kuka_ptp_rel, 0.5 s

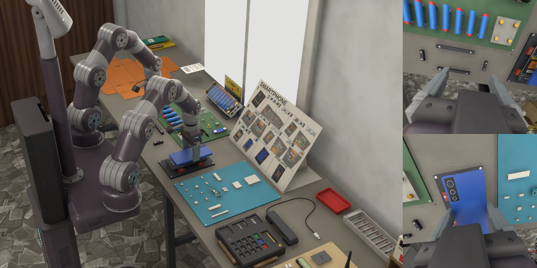R joints -35 46 12 80 0 42 34, 450 83 60, 0 0 -100, 2 -100 0, 76. L joints 25 20 18 102 0 39 -25, 407 349 134, 0 0 -100, 0 -100 0, 94. Torso joints 677. Base. Camera -308 -1447 1354, 38 72 -58, 89 -46 0

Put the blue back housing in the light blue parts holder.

R: PTP_REL {A1 12.92, A2 5.09, A3 -2.51, A4 -7.34, A5 -0.05, A6 4.76, A7 -12.88}
R: GRIP(66.0)
L: PTP_REL {A1 0.10, A2 -0.06, A3 0.01, A4 0.07, A5 0.06, A6 -0.04, A7 -0.14}
